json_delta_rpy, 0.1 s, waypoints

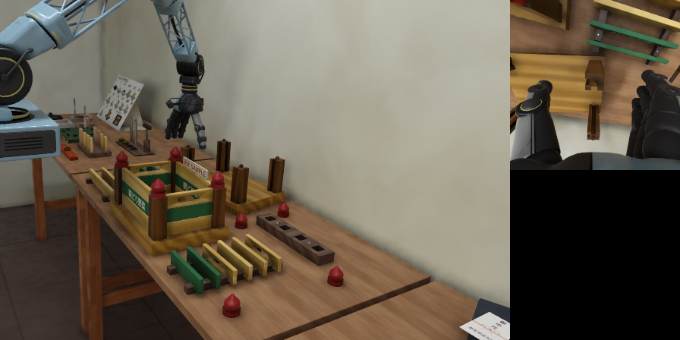R 735 290 206, 0 0 -100, -16 99 0, 152, tips 0 -90 176, 30 89 178, 0 89 178, -30 89 180. Base. Camera -97 -1284 648, 57 77 -30, 82 -57 7

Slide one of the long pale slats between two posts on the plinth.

{"arm": {"position": {"x": -37.4, "y": 19.5, "z": 10.0}, "rotation": {"roll": 0.5, "pitch": 0.1, "yaw": -7.6}, "grip": 0.85, "thumb": {"thumb_x": 0.0, "thumb_y": 13.9, "thumb_z": -0.2}, "index": {"index_x": 0.0, "index_y": -16.2, "index_z": 0.1}, "middle": {"middle_x": 0.0, "middle_y": -15.9, "middle_z": 0.3}, "ring": {"ring_x": 0.0, "ring_y": -14.9, "ring_z": -2.0}}, "base": {"forward": -0.1, "left": 0.0, "turn_left": 0.0}}
